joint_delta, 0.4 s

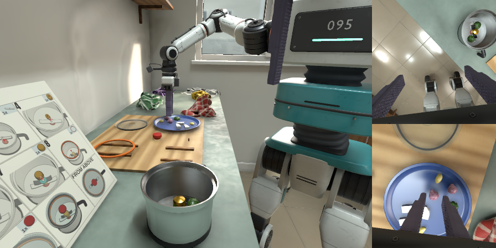R joints 60 128 -90 116 97 -61 39, 149 -577 66, 1 1 -100, -79 -61 -1, 34. L joints 109 16 -84 80 -74 104 -112, 465 45 301, 0 0 -100, 0 -100 0, 128. Torso joints 378. Base. Camera 786 82 334, -71 -62 -33, -66 75 1

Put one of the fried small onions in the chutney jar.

R498497497500495503505500 L500500500500500500500500 B500500500
